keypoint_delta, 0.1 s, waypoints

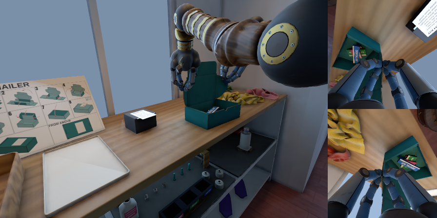R 346 116 862, -36 92 17, -76 -18 -62, 3, tips 0 -11 178, 12 1 178, 1 11 178, -11 -1 177. L 88 116 701, 1 92 40, -89 19 -41, 3, tips 0 11 178, 12 -1 178, 2 -12 178, -10 0 178. Base. Camera 305, -2 30 95, 100 6 0

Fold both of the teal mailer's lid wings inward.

R493499488508503499512504510t500519487i474498482m499473481r524502484 L514499502498503491487504493t500481488i475502483m497527481r527500481 B500499500
